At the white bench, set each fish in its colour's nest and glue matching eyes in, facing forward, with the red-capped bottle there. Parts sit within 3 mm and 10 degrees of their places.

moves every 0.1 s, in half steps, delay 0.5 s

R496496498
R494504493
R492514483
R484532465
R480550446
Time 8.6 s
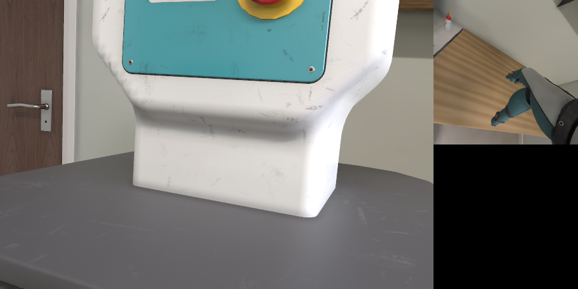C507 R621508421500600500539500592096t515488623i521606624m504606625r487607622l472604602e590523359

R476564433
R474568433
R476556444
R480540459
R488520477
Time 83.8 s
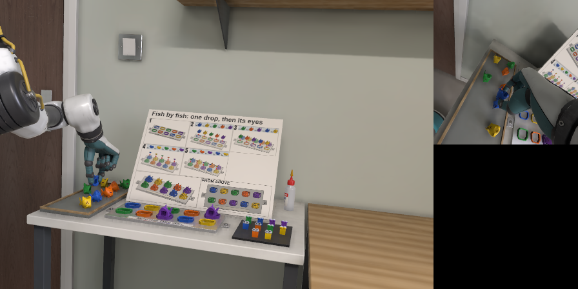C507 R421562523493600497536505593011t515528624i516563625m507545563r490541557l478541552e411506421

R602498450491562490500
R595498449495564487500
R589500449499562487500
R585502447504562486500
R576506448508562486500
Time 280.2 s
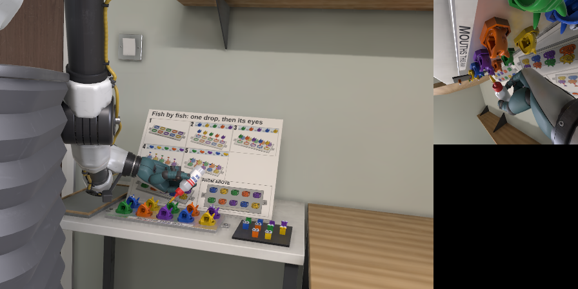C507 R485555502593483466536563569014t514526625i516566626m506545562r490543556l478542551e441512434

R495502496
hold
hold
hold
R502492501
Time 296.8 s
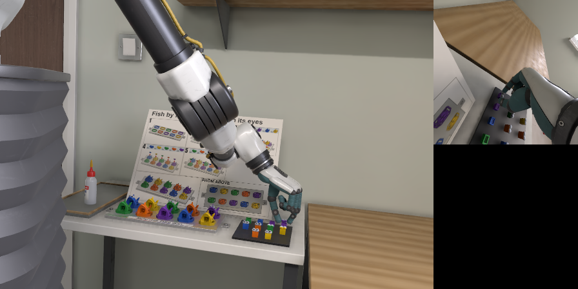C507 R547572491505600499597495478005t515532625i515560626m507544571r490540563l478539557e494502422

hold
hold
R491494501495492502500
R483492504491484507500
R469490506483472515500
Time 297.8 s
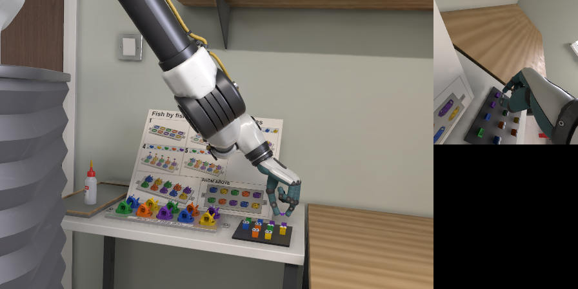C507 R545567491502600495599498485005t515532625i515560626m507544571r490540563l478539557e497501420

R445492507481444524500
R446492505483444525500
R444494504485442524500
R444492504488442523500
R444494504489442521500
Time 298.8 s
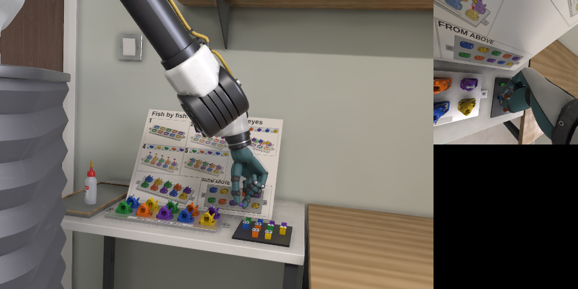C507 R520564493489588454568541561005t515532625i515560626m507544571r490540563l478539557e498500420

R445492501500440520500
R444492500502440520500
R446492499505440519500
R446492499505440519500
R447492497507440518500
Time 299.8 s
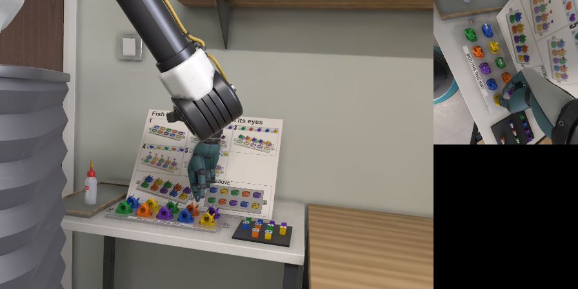C507 R492561494515586452462550578005t515532625i515560626m507544571r490540563l478539557e496502420

R457498495518442519500
R461502494519444517500
R467510495518452514500
R476518496513464510500
R486522496508478506500
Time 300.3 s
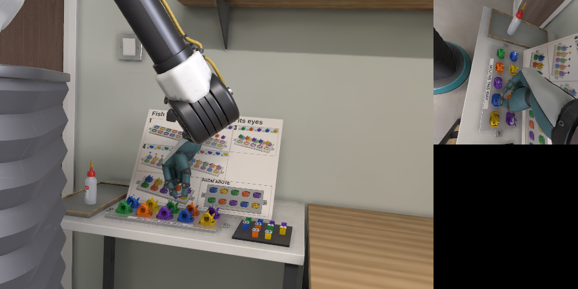C507 R479561494521594473420533550005t515532625i515560626m507544571r490540563l478539557e495503419

R492518499
R498510499502498501500
hold
hold
R498496499
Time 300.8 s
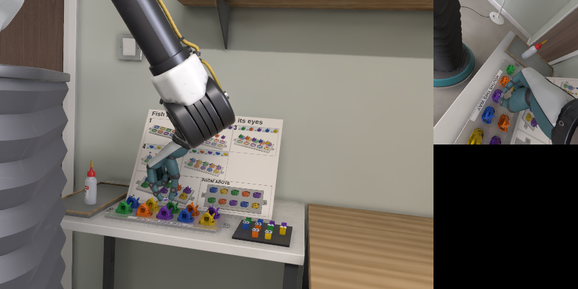C507 R471564494517598494403517516005t515532625i515560626m507544571r490540563l478539557e493505417

hold
R499498502493504501500
R499500506480510507500
R500502511469512511500
R502504512464508509500
R499506506472504505500
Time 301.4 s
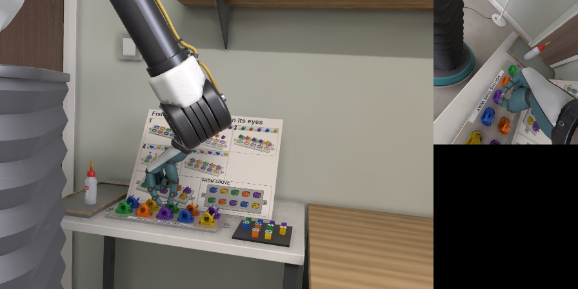C507 R471566494516599496402516514005t515532625i515560626m507544571r490540563l478539557e492505417

R497504503486502503500
R498502499
R499500497500500500500
R499500497
hold
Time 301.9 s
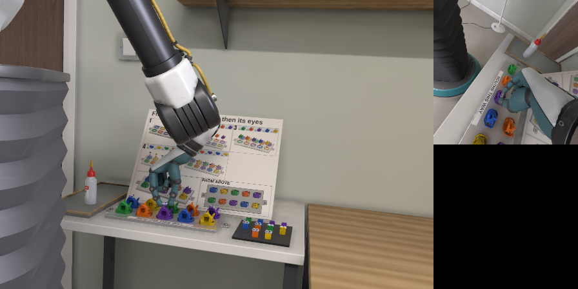C507 R471567495509596474403514518005t515532625i515560626m507544571r490540563l478539557e487505426

R497498501502500501500
R497498501504500502500
R499498497511500505500
R501498494518500508500
R502498490522500509500
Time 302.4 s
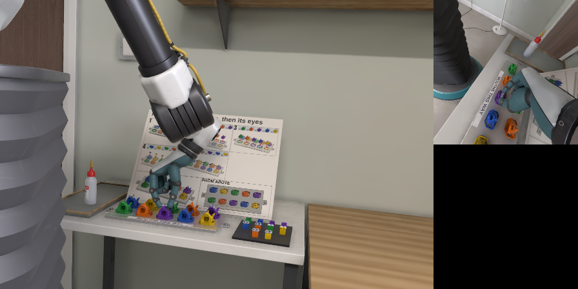C507 R471568495508595471403514518005t515532625i515560626m507544571r490540563l478539557e484505430

R502498490526500511500
R501498494520500509500
R499498497511500505500
hold
hold
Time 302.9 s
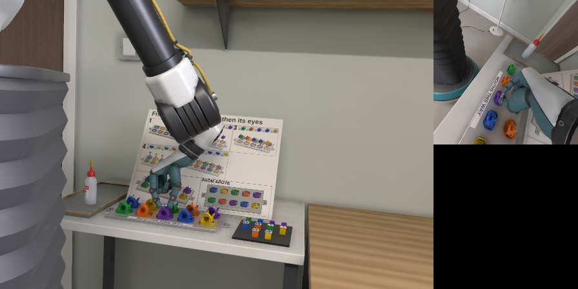C507 R471568495504598479402508519005t515532625i515560626m507544571r490540563l478539557e488505427

R498496499
hold
hold
R500498496507500503500
R501498494517500507500m500500499l500500499
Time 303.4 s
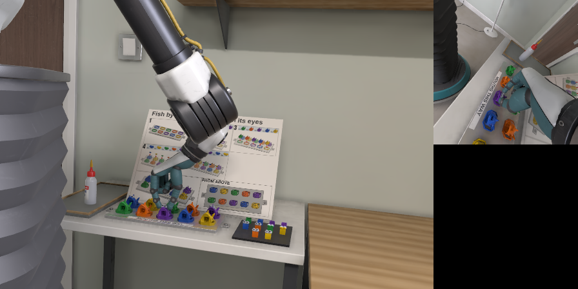C507 R471569494499600491402501519005t515532625i515560626m507544571r490540563l478539557e494503420

R502498494517500507500t500501500i500499500
Rt500499500i500501500m500500501l500500501
Rt500497500i500503500m500500501l500500501
Rt500495500i499505500
hold
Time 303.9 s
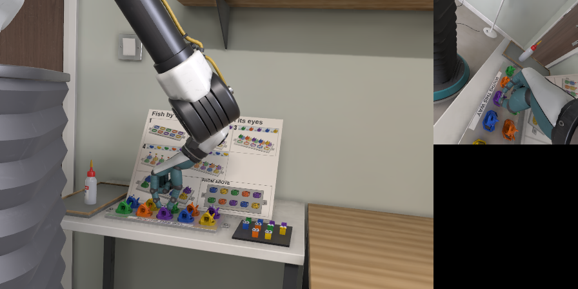C507 R471569494498600494402499519005t515532625i515560626m507544571r490540563l478539557e495503419

Rt500498500m500500501r500500501
Ri500501500m500500502r500500502l501500501
hold
Rr500500502
Rm499500501l500500501
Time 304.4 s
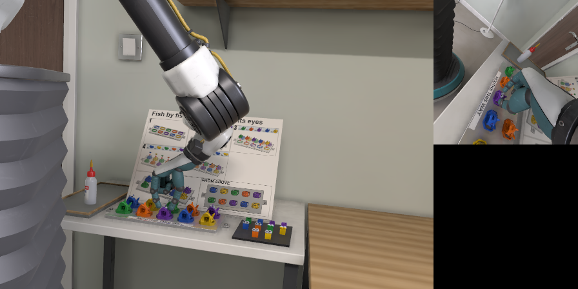C507 R472569494495600499402495519010t515529625i515564626m507544572r490540563l478539558e498501416

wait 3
R498490499
R496480500500502500500t500495500i500505500
R487470505495512502500t500489500i500511500
R476464511491524505500
R463466521487538510500
R452474527485546515500
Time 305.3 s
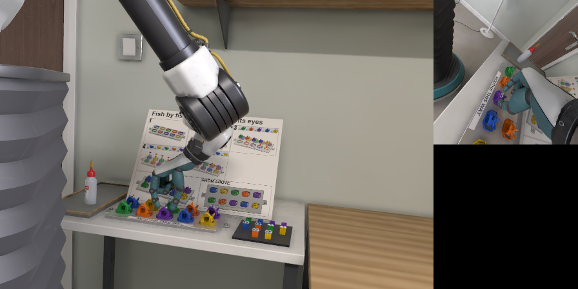C507 R472569494495600499402495519012t515528625i515566626m506544574r490540566l479539559e498501416

R442482530483552519500
R440486529482554523500
R440488529481554524500
R443492528482550527500
R441492527481550529500
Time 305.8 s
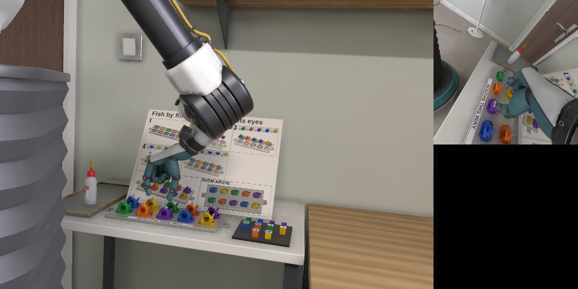C507 R466562497490599494408493538028t515517625i515576626m506544574r490540566l479539559e500500415

R442492525480548531500
R444492524481546533500
R447494523481546535500
R448494519478544536500
R448494519478542536500
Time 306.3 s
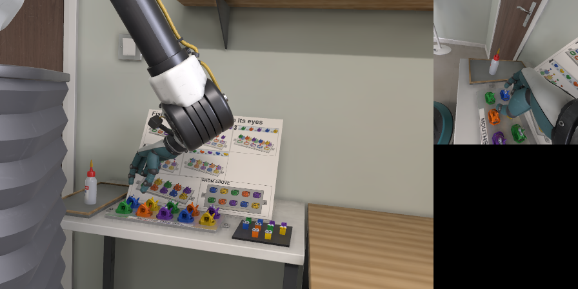C507 R452559503468594488433486573029t515517625i515577626m506544574r490540566l479539559e492505414

R451494518480540537500
R454494517481538535500
R464496513485528526500
R475496507490518518500
R486496503496510509500
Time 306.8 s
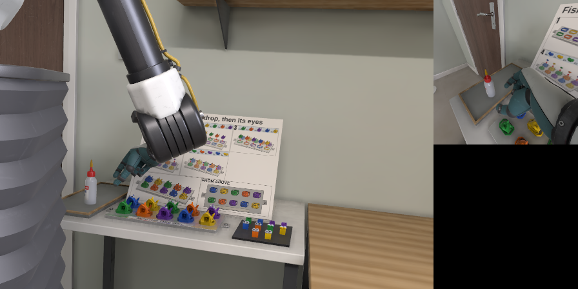C507 R436557510434575493477489597029t515517625i515577626m506544574r490540566l479539559e482511412

hold
R498498499500500500500
hold
hold
R494504499
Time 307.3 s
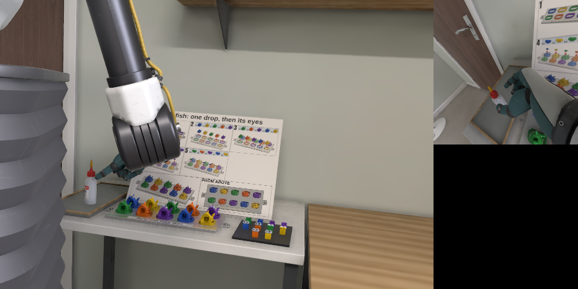C507 R426556514418557503503500600029t515517625i515577626m506544574r490540566l479539559e473515410

R487512499
R480522500
R476530501
R473532502
R476530501
R481524498
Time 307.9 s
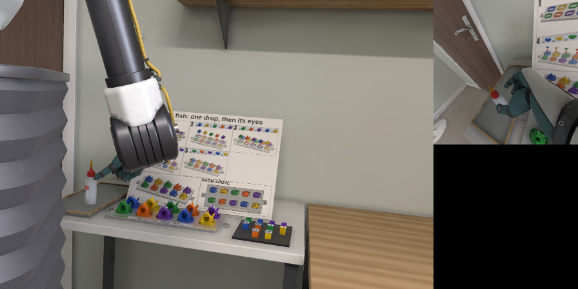C507 R426557514418557503504500600029t515517625i515577626m506544574r490540566l479539559e472516409

R487514499
R494504499
hold
R498498499
Rt501506500i500494500
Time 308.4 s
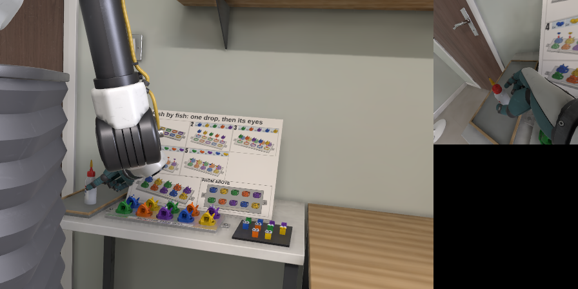C507 R420565514418556503503500600029t515517625i515577626m506544574r490540566l479539559e465517411

hold
Rt500506500i500494500
Rt500505500i500493500
Rt500505500i500493500
Rt500505500i500493500
Rt500505500
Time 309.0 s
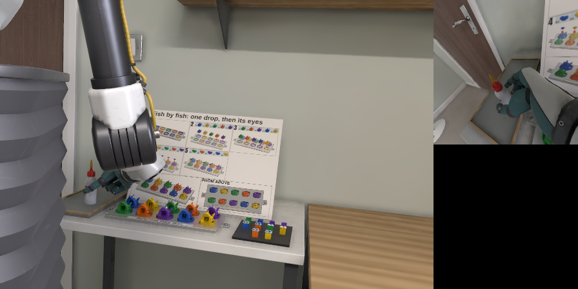C507 R419566514418557503504500600028t515517625i515576626m506544574r490540566l479539559e464517412

Rt500504499i500494498
Rt500508498i501490497m500500497r500500498l500500498
Rt500510497i501489496r500500497l501500497
Rt501512497i502489497m500500497
Rm500500497r500500497l501501498
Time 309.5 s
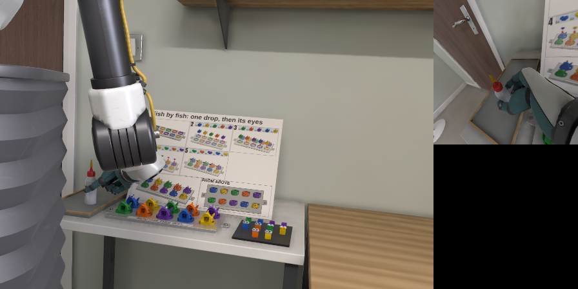C507 R419566514418557503504500600015t515525625i515567626m506544574r490540566l479539559e464517412

Ri501490498m500500497r500500497l500500498
Rt501511498m500500497l500500498
Rm500500497r500500497l500500498
R498496499
R498488499m500500497r500501497l500501498
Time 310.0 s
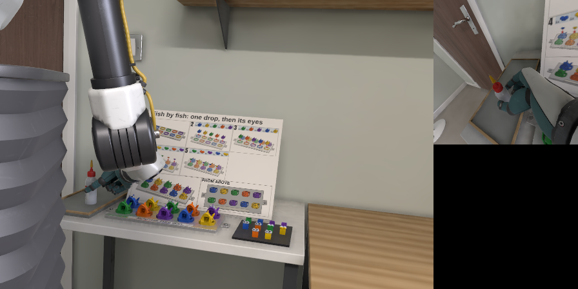C507 R419566514418557503504500600014t515525625i515565625m506544571r490540563l479539556e464517411

R500480500499500497500
R507468499501504492500i502489497m500500497l500501498
R516460498502506486500m500501498r499501499
R529460497502512475500
R541466496503516467500
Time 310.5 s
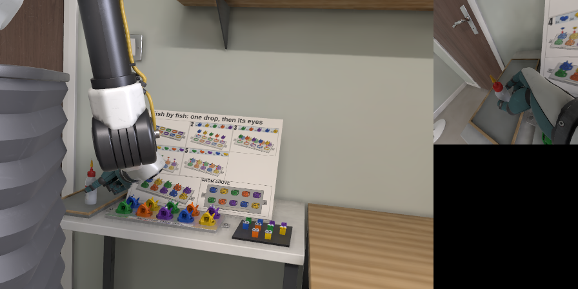C507 R419566514418557503504500600014t515526625i515565626m506544567r491540559l479540554e464517411

R553472494504522465500m500500499r500501499l500501499
R560476493503528462500
R565478491503532462500
R567480490505534463500
R571484487506534461500
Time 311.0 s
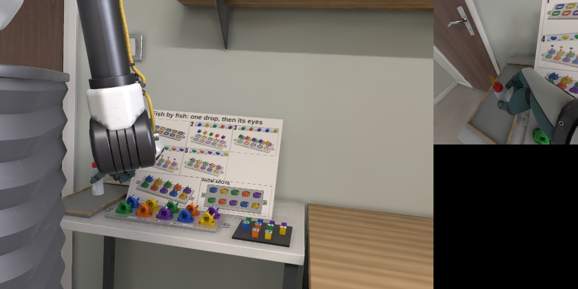C507 R423559514424565507508499600015t515526625i515565626m506545563r490541557l478541552e464518407

R572488485504534460500
R573490481505534458500
R574492479505534457500
R575492477507534453500
R573494477508530451500
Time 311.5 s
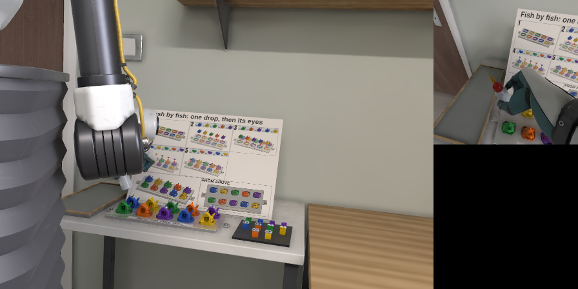C507 R442554513455585526532488594015t515526625i515565626m506545562r490542556l478542551e461519398

R571494476509526447500
R569496475509522443500
R566496474508516440500
R561496474509510439500
R557496474509504437500
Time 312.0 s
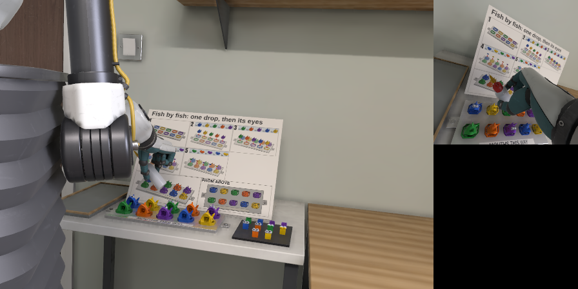C507 R463552508498593538550468580015t515526625i515565626m506545562r490542556l478542551e459518391

R554498475509500437500
R549500477509494439500
R544502478506488440500
R542502479506484440500
R536504481506480440500
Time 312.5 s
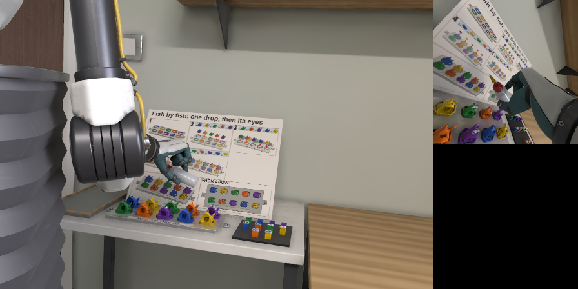C507 R482550502548577542538439570015t515526625i515565626m506545562r490542556l478542551e464517387

R534506482505476441500
R530506485503474442500
R528508486502472444500
R521510487500470448500
R509516489498474458500
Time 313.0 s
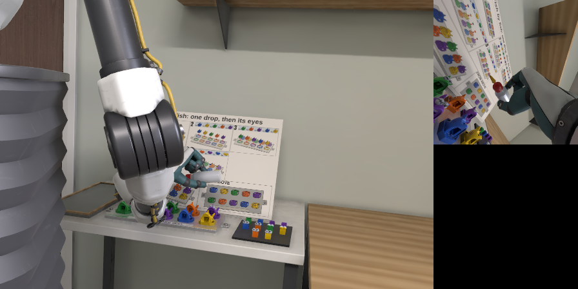C507 R494550497575544550500425566015t515525625i515565626m506545562r490542556l478542551e476513386

R499518493498482469500
R490516498500490485500
R487510499501496494500
R489506500
hold
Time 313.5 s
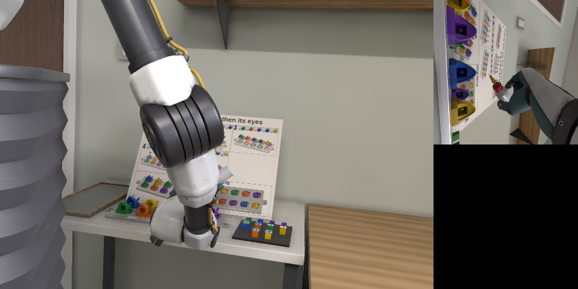C507 R502551493573504568449436558015t515525625i515565626m506545562r490542556l478542551e488508389

hold
hold
hold
hold
R497496503
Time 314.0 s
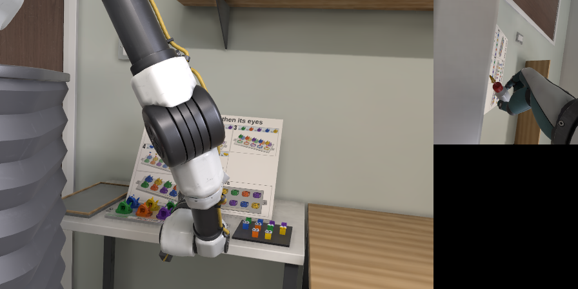C507 R500555492566494575436445553015t515525625i515565626m506545562r490542556l478542551e489509392

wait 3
R493502501
R488508503
R486508503
R487506501
R492504499
R496502500
R497500501
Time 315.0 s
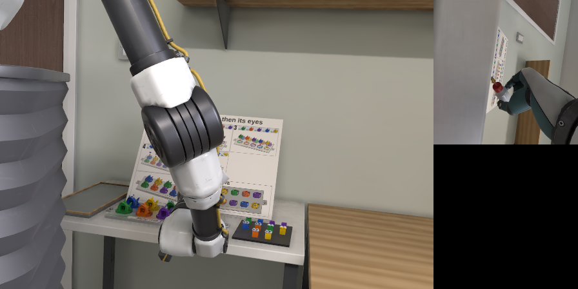C507 R500555492566494575436445553015t515525625i515565626m506545562r490542556l478542551e488509392

hold
hold
hold
R502492501
R506486502499502502500
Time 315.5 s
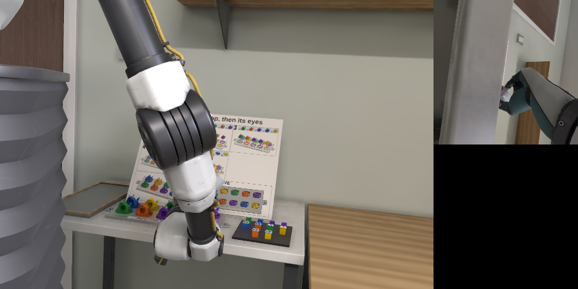C507 R498557492566494575436445553015t515525625i515565626m506545562r490542556l478542551e486510393

R506480502496508509500
R501476503494514519500
R487478505493522532500
R473484506491528542500
R465486511490530548500
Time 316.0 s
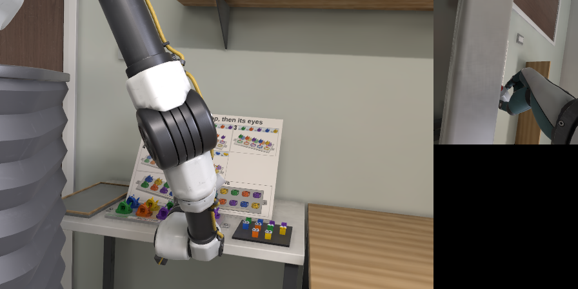C507 R498557492566494575436445553015t515525625i515565626m506545562r490542556l478542551e486510393

R461488514490528550500
R459488520491526553500
R458488521491522557500
R459490524491518557500
R457490525493514558500
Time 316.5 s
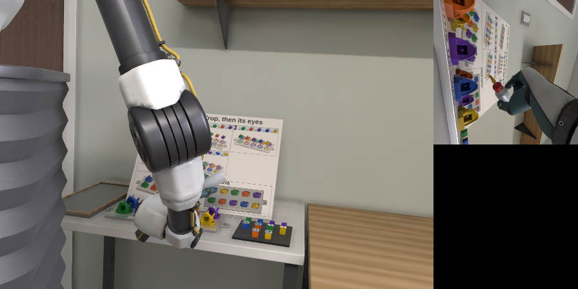C507 R497553493576513564457436564015t515525625i515565626m506545562r490542556l478542551e484510387

R452490525493508558500
R450492525492502560500
R448492526492498560500
R445494527493494558500
R443496526492490555500
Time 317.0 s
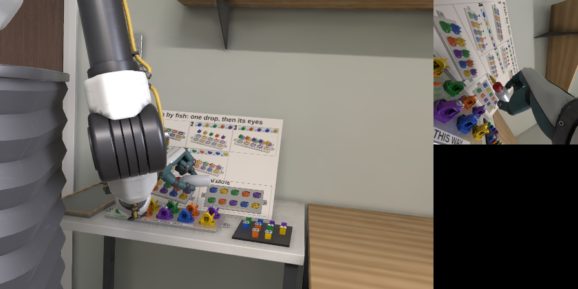C507 R486552497568559543509434575015t515525625i515565626m506545562r490542556l478542551e471515384

R439498526492486555500
R433498524493480553500
R430498522494478550500
R427500523493474547500
R425502523492472544500
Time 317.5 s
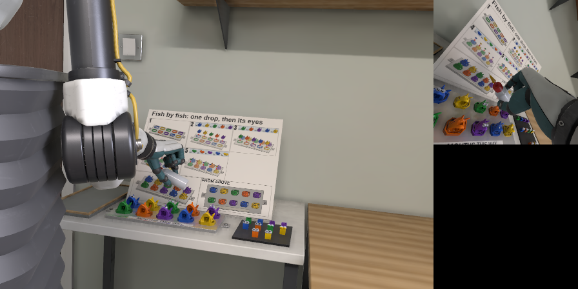C507 R472552504530587538538452579015t515525625i515565626m506545562r490542556l478542551e461517386

R424504520493470543500
R423506517493468543500
R426508516494468541500
R429510513494470541500
R432512512494472541500
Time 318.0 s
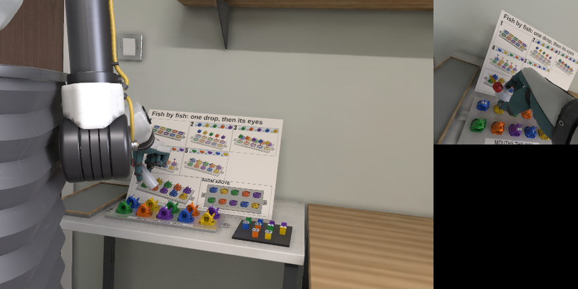C507 R455553509487593534540473588015t515525625i515565626m506545562r490542556l478542551e459518391

R435516509494474541500
R442518508494478541500
R450522505494482539500
R466530503494488530500
R478534501495492522500
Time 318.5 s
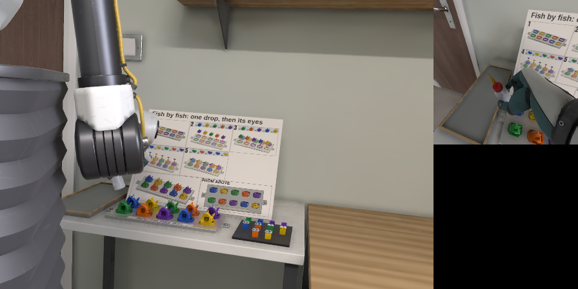C507 R433555513443580519519491598015t515525625i515565626m506545562r490542556l478542551e461519399

R489530500
R496522498
R499512497
hold
hold
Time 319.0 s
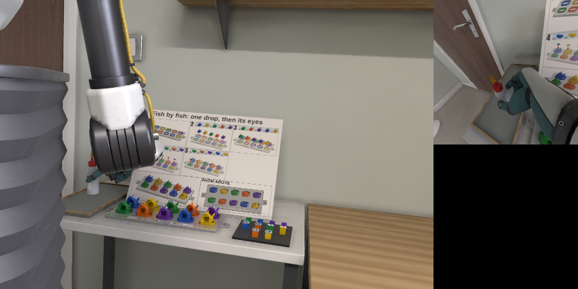C507 R420560515420559504504499600015t515526625i515565626m506545562r490542556l478542551e464518408

hold
hold
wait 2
R499498497
hold
hold
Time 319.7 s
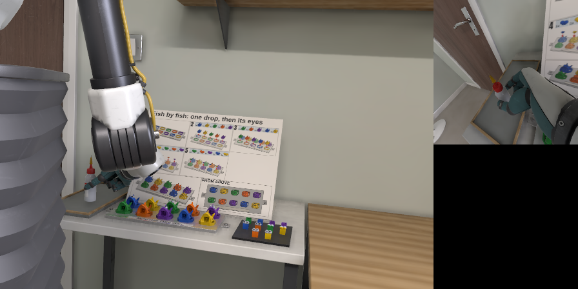C507 R419564514418557503504500600015t515526625i515565626m506545562r490542556l478542551e464517411

hold
R498498499
R498502499
R498504499
R497506501
R497504501
R498502499t501509498i501493498r500501500
Rt500503499i500498499r500501500
Rt500499500i500501500r500499500
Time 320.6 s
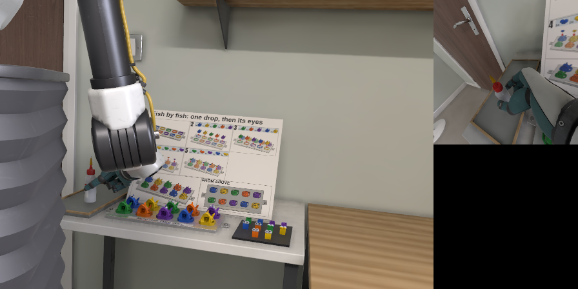C507 R419565514418557503504500600015t515526625i515565626m506545562r490542556l478542551e464518411

Rt500496500i500503500r500499500
R498498499t500495500i500504500
Rt500489500i500512500m500499505r500499504l500498503
Rt500493500i500509500m500499506
Rt500496500m500501507r500499507l501498506
Rt500501500m500500506l501499503
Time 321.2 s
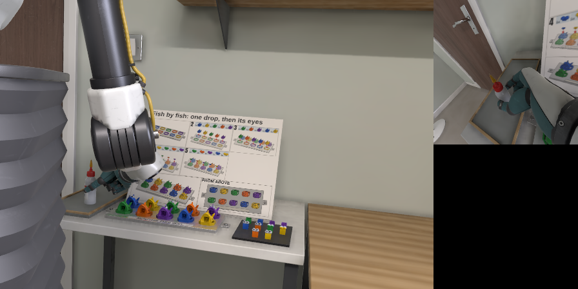C507 R419566514418557503504500600015t515525625i515566626m506545562r490543556l478542551e463518411

Rm500500505r500500504
Rm500499504l500500502
Rr500500502
Rr500500502
Rl500500502
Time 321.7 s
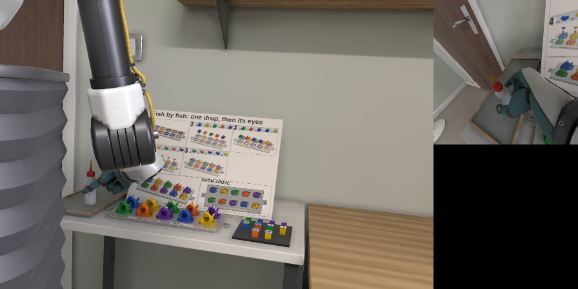C507 R419566514418557503504500600030t515516625i515577626m506544567r490541559l478540553e463518411

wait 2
R504490500
R512478498
R523464497
R536454498496500498500t500507500i500493500
R554454495488500493500t500513500i500487500
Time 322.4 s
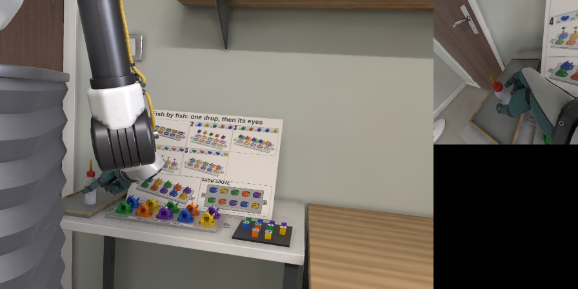C507 R419566514418557503504500600029t515517625i515577626m506544574r490541566l478539559e463518411

R569464490478502484500i500487500
R585480484467506475500t500503499i500496499
R597494480461510470500t501506498i501493498m500500499r500500499l501500499
R603504478458518467500t500504500i500496500m500500501r500499500l501500500
R603508478458524467500t500503500i500497500
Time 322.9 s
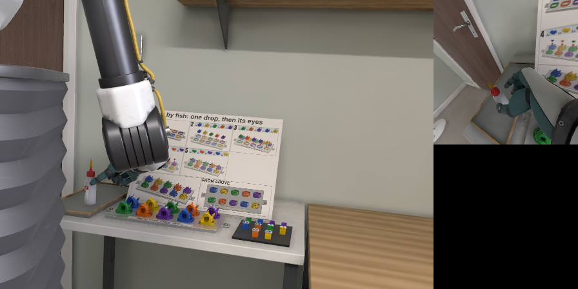C507 R425559514418558502504501600024t515520625i515574626m506543574r490541566l478540559e469517410

R603508477460530466500t500502501i500499501m500500501r500500501
R602508474465534465500t500502499i500497499
R599508472468540467500t501506498i501493498m500500497r500501498l500500498
R598508470471542466500t499500500i499500500m500500499r499500500l500499500
R596506469475546468500t499499501m500500501
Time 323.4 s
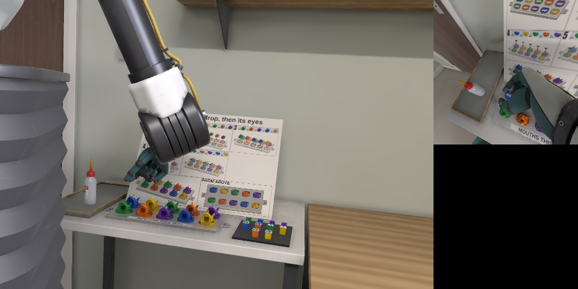C507 R449557509433574489517530594007t515531624i516562625m506543574r490540566l479540559e484511410

R593506470477548466500i499504501m500500502r500500501
R589506470482548466500m500500501l500500501
R588504468484550467500
R584504466488550467500
R584504466491552466500
